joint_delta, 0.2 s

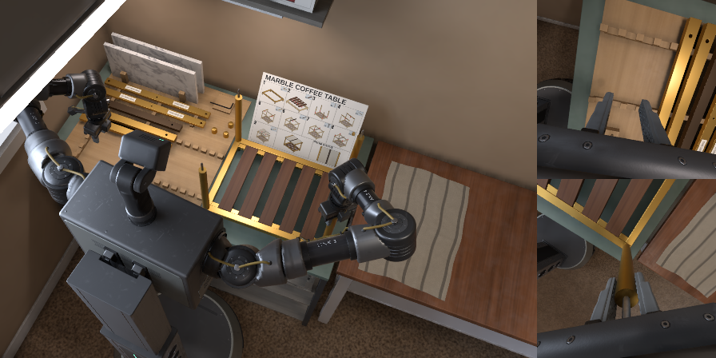R joints 116 57 -128 120 -70 5 -84, 432 -403 313, 0 0 -100, 79 -62 0, 26. L joints 87 64 -114 106 -72 -15 47, 413 500 189, -1 17 -99, 100 10 0, 38. Torso joints 868. Base. Camera -343 -457 1849, 46 17 -87, 44 -90 5

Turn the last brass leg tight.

R492503511498493499768487 B500500500
